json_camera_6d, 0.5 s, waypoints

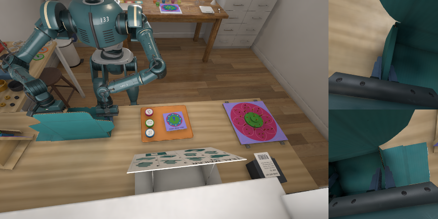R -536 65 757, 3 76 65, -99 10 -7, 10. L -311 93 845, -1 90 44, -99 5 -13, 10. Base. Camera 774, 6 -59 -80
{"right": {"position": [-0.536, 0.065, 0.757], "rotation": [0.115, 0.641, -0.759, -0.993, 0.098, -0.068], "gripper": 0.010}, "left": {"position": [-0.311, 0.093, 0.845], "rotation": [0.138, 0.434, -0.890, -0.990, 0.053, -0.128], "gripper": 0.010}, "base": [0.000, 0.000, 0.000]}

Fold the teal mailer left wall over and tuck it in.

{"right": {"position": [-0.536, 0.064, 0.752], "rotation": [0.113, 0.646, -0.755, -0.993, 0.103, -0.060], "gripper": 0.010}, "left": {"position": [-0.313, 0.106, 0.864], "rotation": [0.140, 0.430, -0.892, -0.990, 0.047, -0.133], "gripper": 0.008}, "base": [0.000, 0.000, 0.000]}
